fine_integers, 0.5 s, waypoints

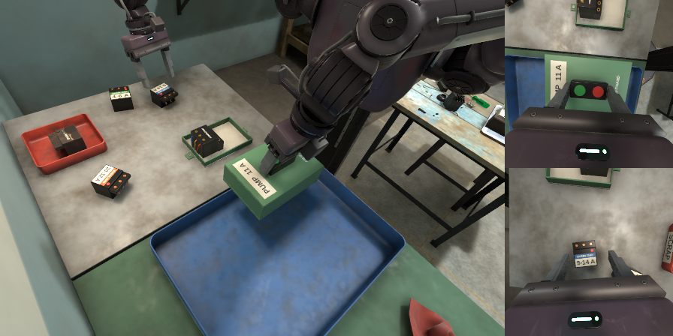R 392 -437 890, 2 31 -95, 100 -5 0, 74. L 479 12 972, -6 -24 -97, -97 24 0, 68. Base. Camera 830 138 1371, -57 -29 -77, -59 80 13
39206,-43717,88964,-20991,-20049,-3396,7374,47884,1198,97193,18168,-23096,2239,6768,0,0,0

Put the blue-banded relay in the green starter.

37907,-43780,87412,-20627,-20331,-3223,7374,47907,1176,97262,18169,-23099,2244,5771,-9,16,0
